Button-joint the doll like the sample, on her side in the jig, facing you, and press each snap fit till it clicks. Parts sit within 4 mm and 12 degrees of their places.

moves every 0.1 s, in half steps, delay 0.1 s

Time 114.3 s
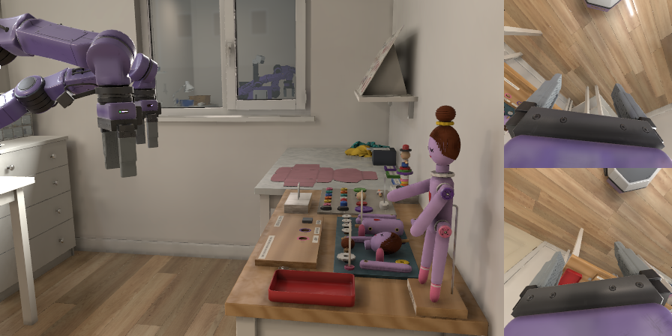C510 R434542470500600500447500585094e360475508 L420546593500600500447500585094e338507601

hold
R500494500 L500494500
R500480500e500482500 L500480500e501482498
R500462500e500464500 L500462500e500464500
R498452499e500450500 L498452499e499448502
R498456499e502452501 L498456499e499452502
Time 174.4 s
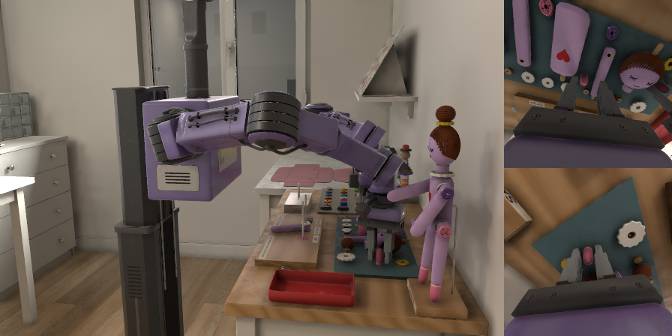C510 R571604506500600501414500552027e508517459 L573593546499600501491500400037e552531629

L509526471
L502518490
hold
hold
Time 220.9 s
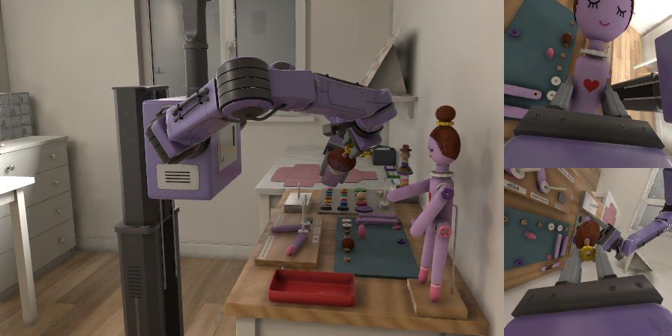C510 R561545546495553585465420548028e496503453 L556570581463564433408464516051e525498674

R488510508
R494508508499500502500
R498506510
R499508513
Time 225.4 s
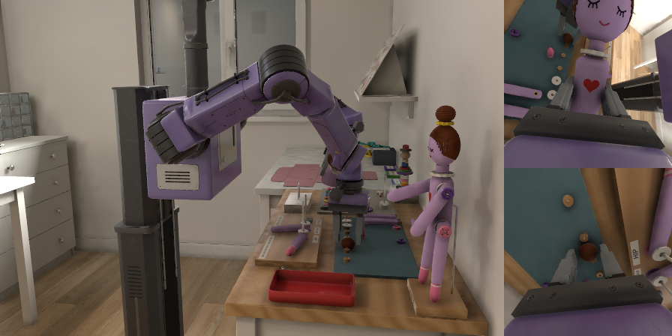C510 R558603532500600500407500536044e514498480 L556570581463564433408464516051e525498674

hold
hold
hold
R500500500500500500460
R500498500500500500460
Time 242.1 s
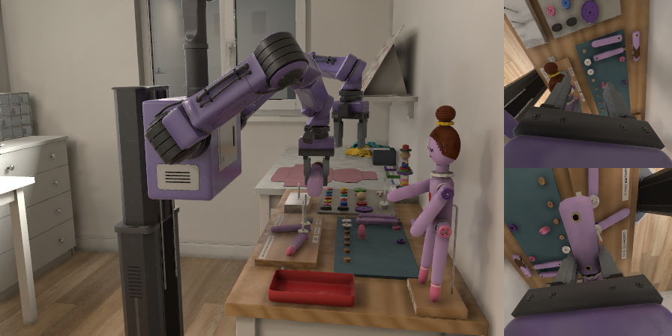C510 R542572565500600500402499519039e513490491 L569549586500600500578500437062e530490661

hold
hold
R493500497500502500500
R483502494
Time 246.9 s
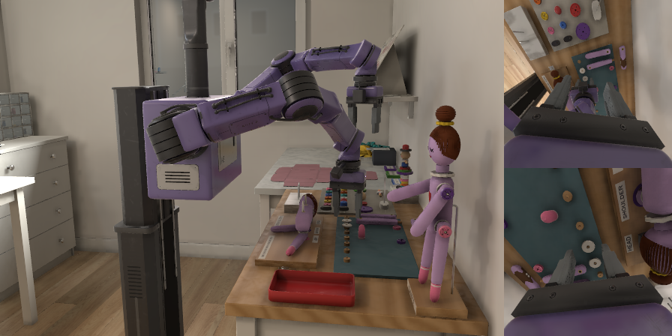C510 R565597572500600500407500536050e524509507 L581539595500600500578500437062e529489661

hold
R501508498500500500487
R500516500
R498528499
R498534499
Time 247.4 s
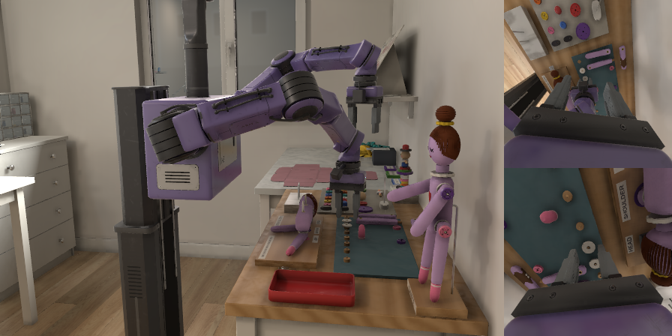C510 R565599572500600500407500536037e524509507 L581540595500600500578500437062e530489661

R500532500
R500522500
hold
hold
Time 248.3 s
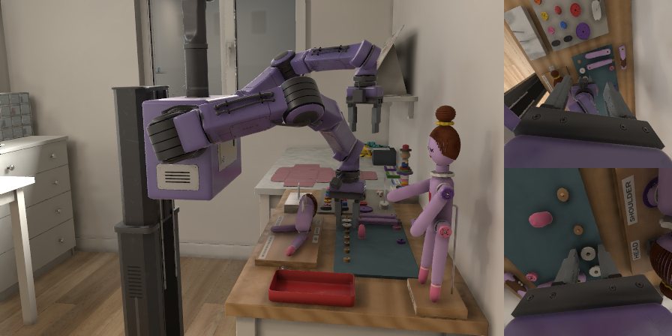C510 R565604572500600500407500536032e525512508 L581540595500600500578500437062e530489661

hold
R500498500e502508495
R500490500e501502494
R498478499
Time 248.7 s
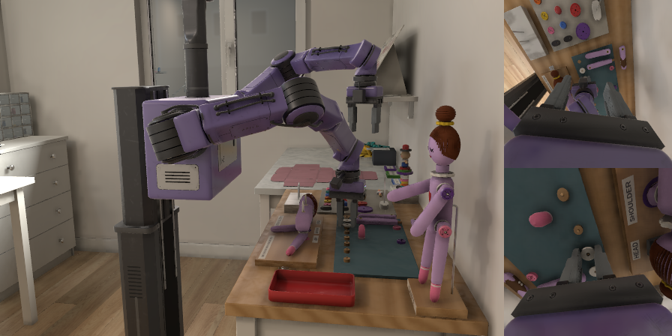C510 R565604572500600500407500536026e525512508 L581539595500600500578500437062e530489661

R492452499
R486424498500498500500
R477398497500496500500
R465386495500494500500e474434471
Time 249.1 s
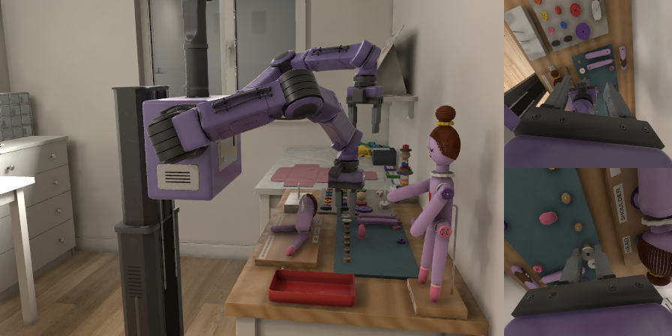C510 R564595572501600500407500535026e524508506 L581540595500600500578500437062e530489661

R448396494499492502500
R429416492499490502500
R406448489499486502500
R392472487499484502500e470458460
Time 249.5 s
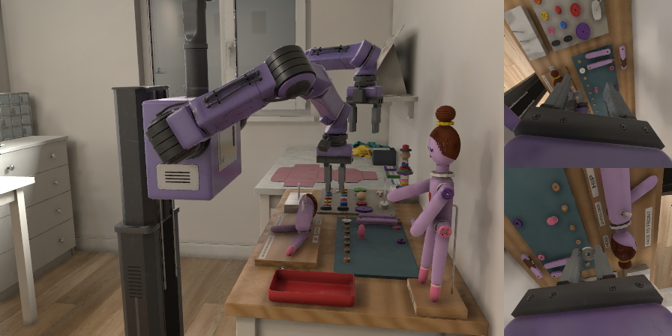C510 R554577571501600500405501531026e519496500 L581540595500600500578500437062e530489661

R391488484499484502500e475470463
R405496486499486502500
R434502490499490502500
R462506496
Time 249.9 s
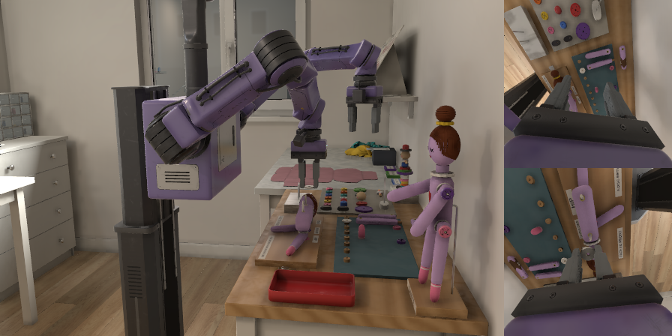C510 R536575568501600500402501522026e513489494 L581539594500600500578500437062e530489661

hold
R496502500500498500500
hold
hold
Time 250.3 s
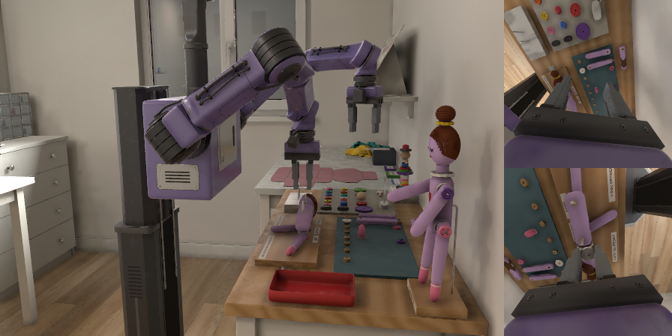C510 R533575568500600500402500520026e513488493 L581540595500600500578500437062e530489661

hold
R503504493
R508506486502500501500
R511510481
R511510481
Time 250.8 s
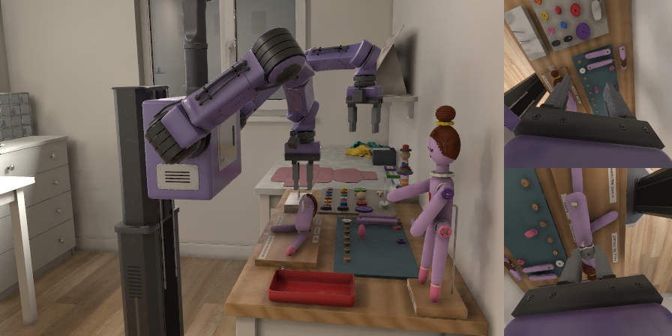C510 R533576567500600500402500519026e513488492 L581540595500600500578500437062e530489661

R507510485
R502512495501500498500
R500516500
R498520499
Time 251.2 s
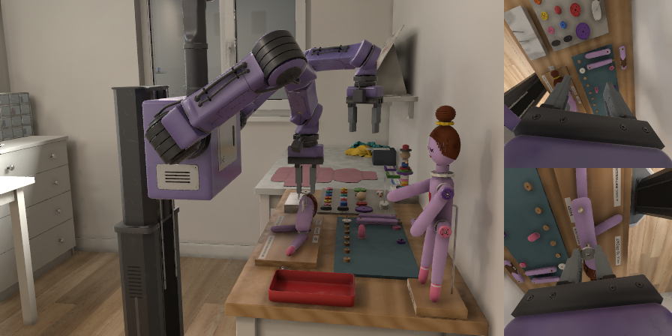C510 R535578564500600501402500519026e513489490 L581540594500600500578500437062e530489661

R498528499
R498534499e514520504
R500532500e514520504
R500524500e510514502
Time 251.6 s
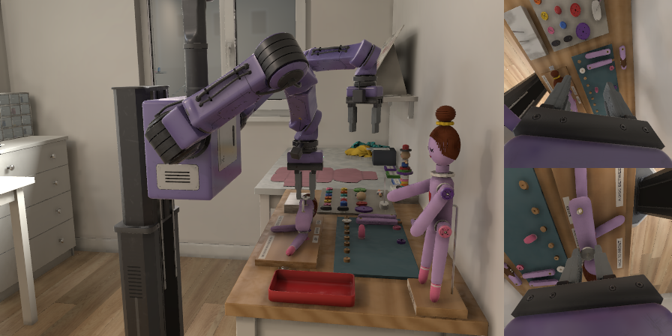C510 R534582564501600501402500519026e514491490 L581539595500600500578500437062e530489661

hold
hold
hold
R500500500
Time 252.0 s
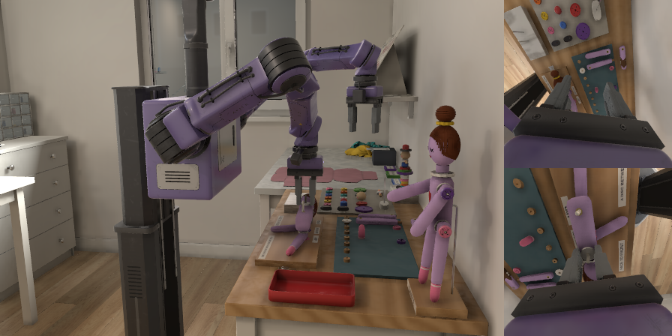C510 R534586564501600501402501519026e515493491 L581539595500600500578500437062e530489661

hold
hold
R500500500500500500511 L500500500500500500475
hold
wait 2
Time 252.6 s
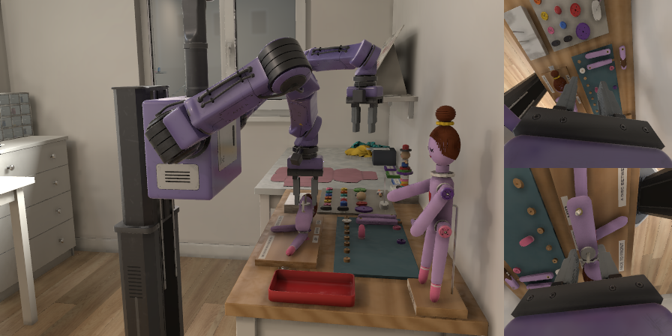C510 R534586564501600501402501519037e515493491 L581540595500600500578500437037e530489661

R500498500 L498500499500498500500
R501492498 L497508497500492500500
R501482494 L494520495500482500500
R503462479 L489544491500460500500
R506444461 L482568486500440500500e503504499
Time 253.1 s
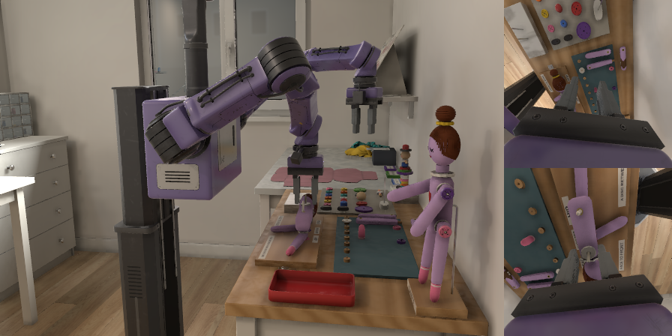C510 R535584564501600501402501519037e515492490 L581541594500600500581500441037e530489661

R511434435 L478586481500422500500e504504495
R516440411 L475596478500414500500e507502490
R519458388 L475600478500410500500e508496482
R521476374 L475602478500410500500e511494474
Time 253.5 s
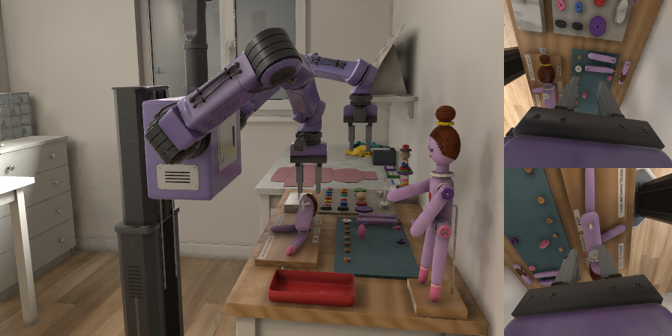C510 R536574554501600501402501519037e508489480 L577555591500600500598500480037e530489660

R524494368 L475602478500410500500e514494469
R524506368 L473600477500410500500e515494461
R522530378 L473600477500410500500e519494454
R518552392 L474598480498410499500
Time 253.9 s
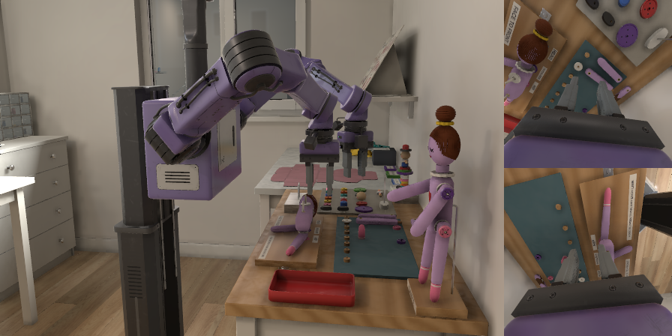C510 R541571531501600502402501519037e498492462 L573574587500600501593500536037e533488654

R516578411 L478596481498416499500
R512588429e490554463 L481588485498428499500
R509576451e498546475 L485568489500450500500
R505552469 L492546494500470500500
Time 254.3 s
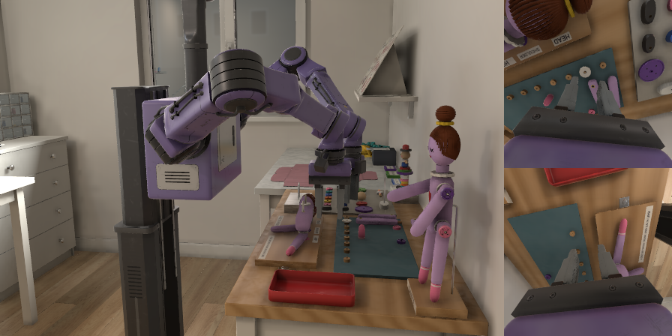C510 R544583514501600502402500519037e493501452 L568591584500600500563500578037e536487644

R502526486 L496522498
hold
L500500500
hold
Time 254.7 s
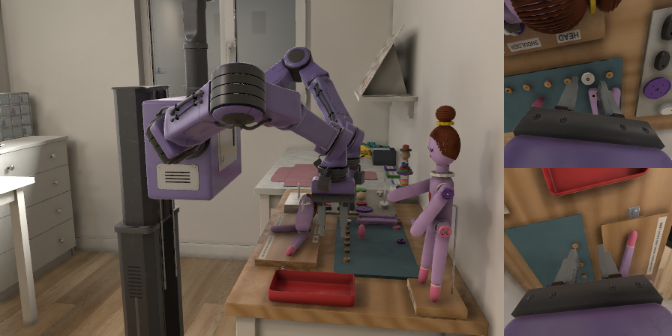C510 R544590510501600501402500519037e493505450 L567597583500600501552499586037e538488640

hold
L500508500
L500516500
L500528500
L500536500
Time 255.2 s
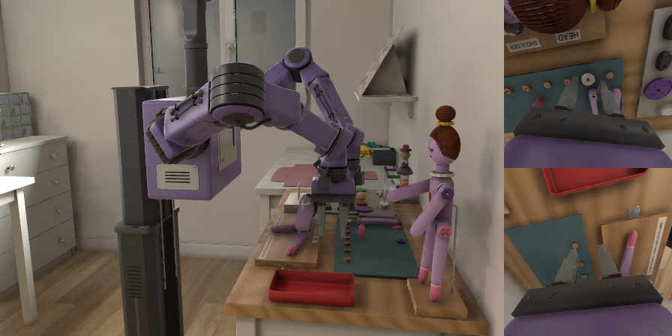C510 R544590510501600501402501519037e493505450 L567598583500600500552500585037e538489639

L500532500e513518495
L499522502
hold
hold
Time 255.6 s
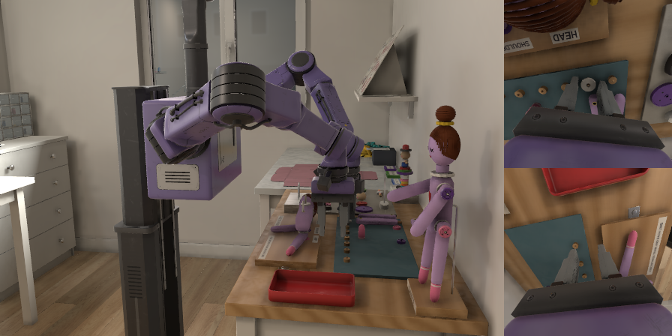C510 R544590510501600501402501519037e493505450 L567604583500600501552500585037e541492638

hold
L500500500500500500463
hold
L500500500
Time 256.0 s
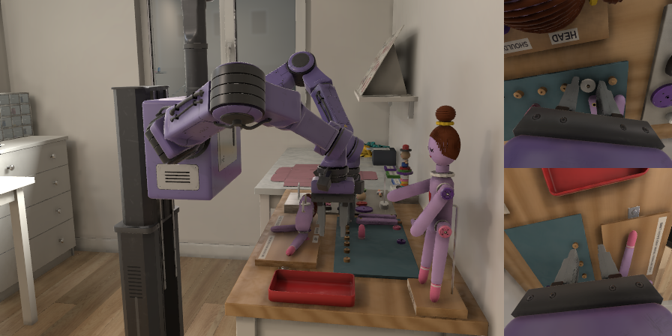C510 R544590510501600501402501519037e493505450 L567604583500600500552500585025e541492638

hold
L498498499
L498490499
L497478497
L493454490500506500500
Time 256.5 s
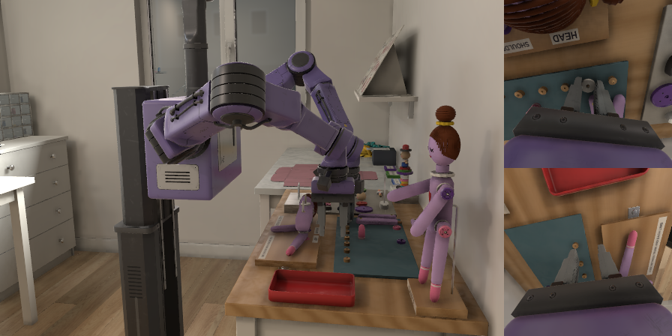C510 R544590510501600501402501519037e493505450 L567603583500600500552500585025e540492638

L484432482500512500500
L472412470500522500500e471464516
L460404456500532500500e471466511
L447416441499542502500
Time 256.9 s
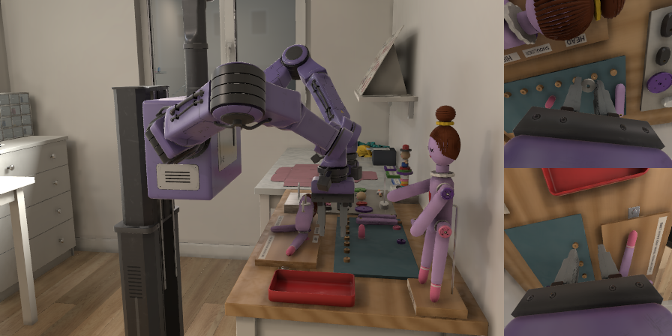C510 R544590510501600501402500519037e493505450 L564591579501600500559500580025e536486640

L435438429499552502500
L424466416499560502500
L418482409500566500500e508500442
L415486405500568500500e511506435
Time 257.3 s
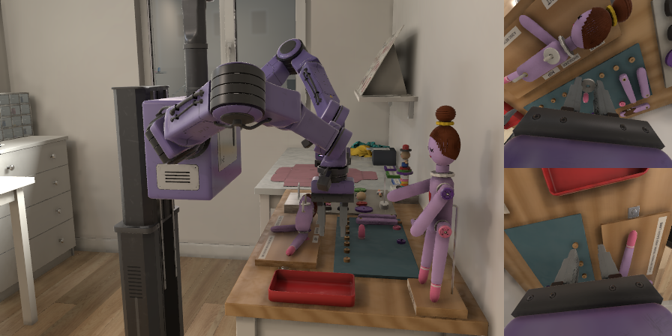C510 R544590510501600501402501519037e493505450 L552580566500600500582500557025e533482637

L417482406500566500500e509508436
L424476416499560502500e505506441
L433476429499552502500e501506448
L455482449499536502500e501504463
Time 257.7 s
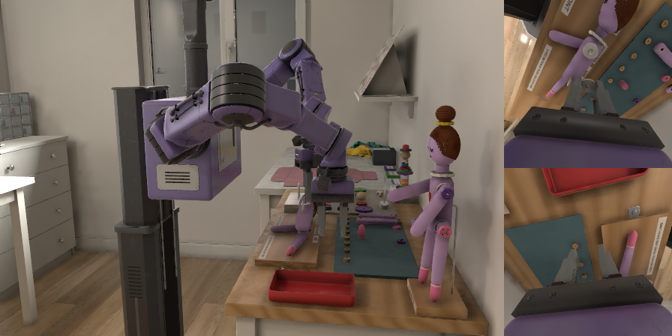C510 R544590510501600501402501519037e493505450 L538577550500600501598500520025e535483625

L472494470499520502500e502504477
L490500487498508499500e502504490
L497502497e501502498
Le502500501
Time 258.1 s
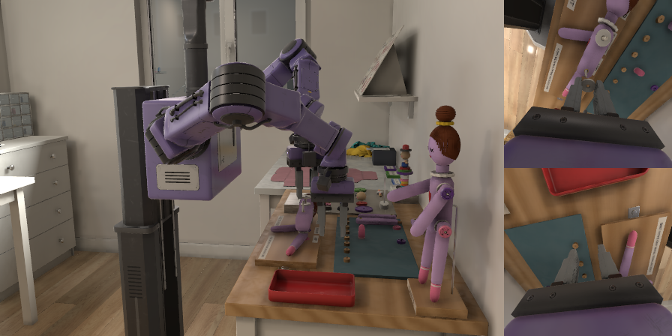C510 R544590510501600501402501519037e493505450 L533576544500600500600500507025e535483620

L499500502500500500500
hold
hold
L498502505
L492504512
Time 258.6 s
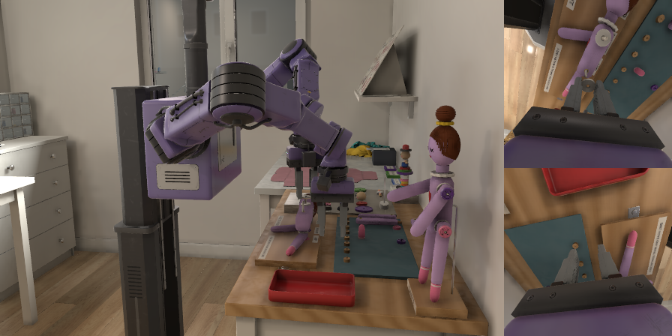C510 R544590510501600501402501519037e493505450 L533576544500600500600500507025e535483620

L489506515
L490508513
L495510506
L498512504
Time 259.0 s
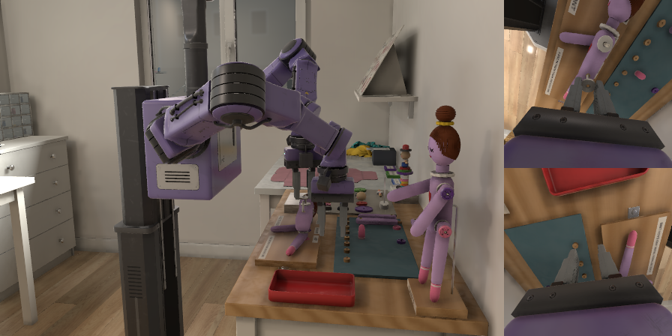C510 R544590510501600501402501519037e493505450 L531577547500600500600500507025e535483621

L499516502
L499520502
L499530502
L500534500
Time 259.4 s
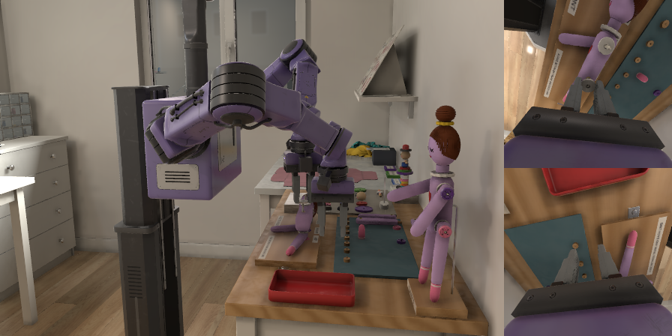C510 R544590510501600501402501519037e493505450 L531580547500600500600500507025e535484620

L500532500
L500522500
hold
hold
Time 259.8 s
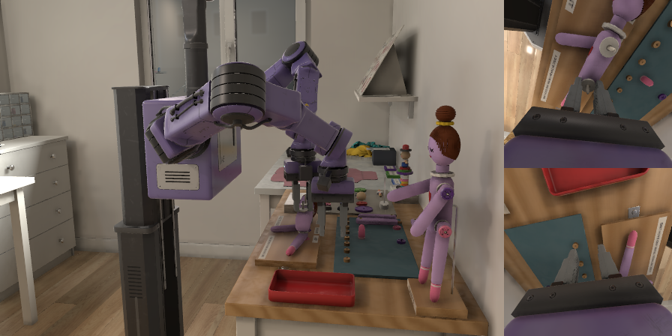C510 R544590510501600501402501519037e493505450 L531585547500600500600500507025e536485618

hold
R500500500500500500494 L500500500500500500512
hold
hold
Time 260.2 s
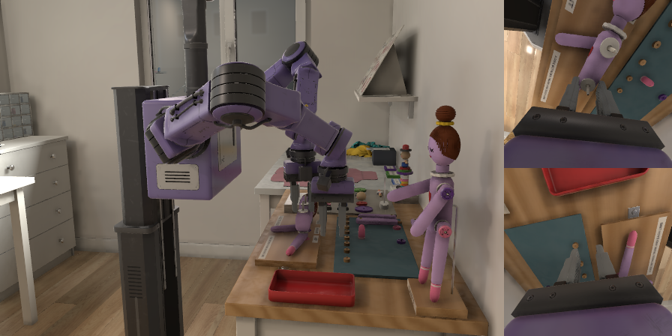C510 R544590510501600501402501519031e493505450 L531585547500600500600500507037e537485618

hold
R503500499500502500500 L500498500
R512502497500506500500 L501490503500498500500
R530504492500514500500 L501480507500496500500
R561510490499530502500 L503458528500484500500e487478540
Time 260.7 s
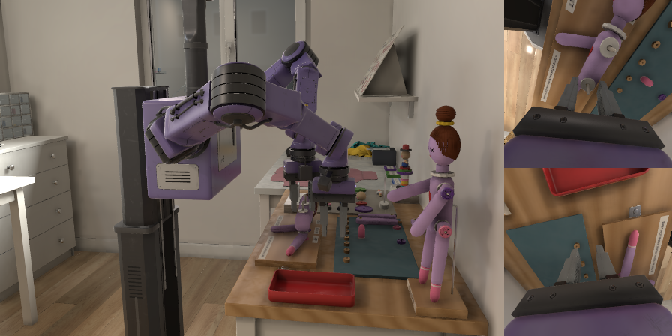C510 R545590510501600501402501521031e493505450 L531584547500600500600500508037e536485618

R591514492499542502500 L507440549500468500500e473466565
R613518511499550502500 L515436579500450500500e462458590
R621516534500550500500 L528444598500436500500e454460602
R617514561498548499500 L550464608499428502500
